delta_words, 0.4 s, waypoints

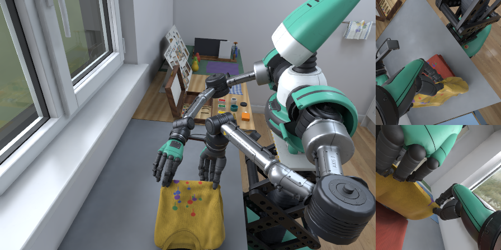R -42 595 562, -29 76 -59, -4 -62 -78, 2, tips 15 36 125, 21 52 126, 9 53 128, -13 47 122, -28 49 109. L 110 593 557, -7 86 -51, -7 -51 -86, 0, tips 14 -36 125, 21 -51 126, 5 -51 126, -13 -48 122, -28 -49 110. Base. Camera 783, 2 56 83, 100 -4 0

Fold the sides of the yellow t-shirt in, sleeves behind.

R right 1 down 13 away 20 tipnear 1 close 2t505537481i498477489m496486492r500501500l500500500 L right 2 down 13 away 20 tipnear 1 close 1t505463482i498522490m500512494r500500500l500500500 B500500500
